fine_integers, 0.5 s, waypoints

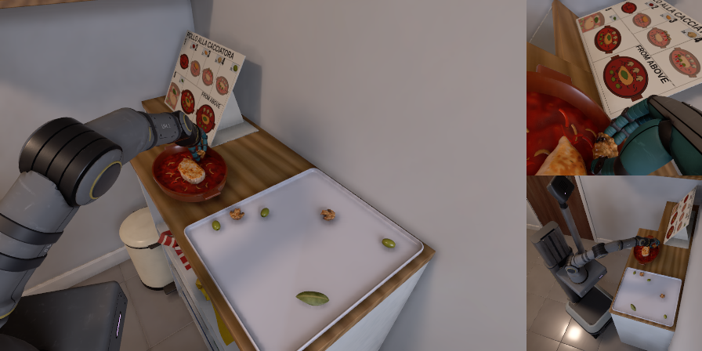R 351 558 38, 7 19 -98, 35 92 20, 27, tips 13 18 105, 18 57 106, 3 59 105. Base. Camera 395 -193 524, 15 77 -62, 98 -20 -1
35084,55764,3774,5604,30430,3044,2733,1251,1806,10486,1803,5745,10589,332,5854,10525,0,0,0

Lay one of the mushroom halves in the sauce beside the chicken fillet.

35063,55751,3484,5611,30424,3053,3759,1240,1411,10491,1805,6252,10586,339,6533,10575,-1,0,0
